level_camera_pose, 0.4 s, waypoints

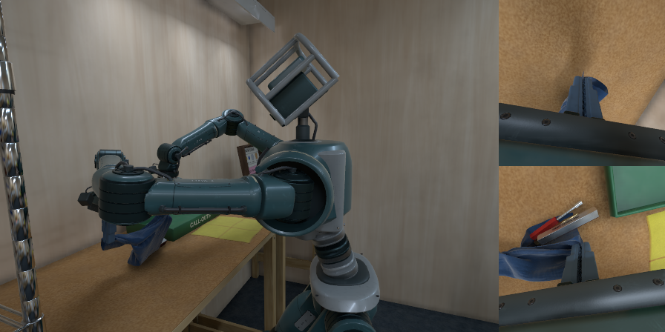R -293 301 982, -15 99 7, 40 0 91, 3. L -381 299 764, -12 99 5, -89 -13 43, 2. Base. Camera 434, 0 14 99, 100 2 0
R427575495485599507540500591003 L405575441488599505411487543002 B500500500

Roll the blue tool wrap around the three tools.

R429569494481598508541500591005 L406569440485599507411483543005
